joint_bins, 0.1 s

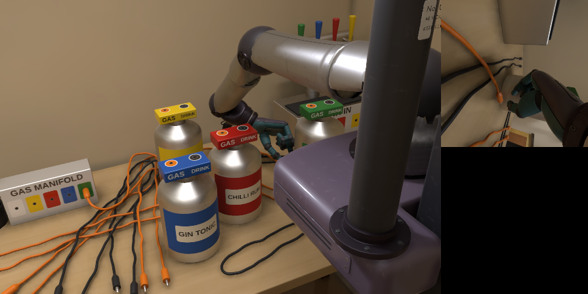R joints -8 95 -14 36 -26 93 81, 541 -99 828, -75 -9 -65, 10 -99 3, 5, tips 15 32 124, 16 62 125, 6 43 73, -10 41 65, -22 39 59. Torso joints 816. Base. Camera -344 445 1464, 81 -32 -50, -39 -92 -5

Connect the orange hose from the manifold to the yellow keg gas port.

128 128 128 128 128 128 128 29 128 128 128 128 128 128 128 128 128 128 128 128 128 128 128 128 128 128 128
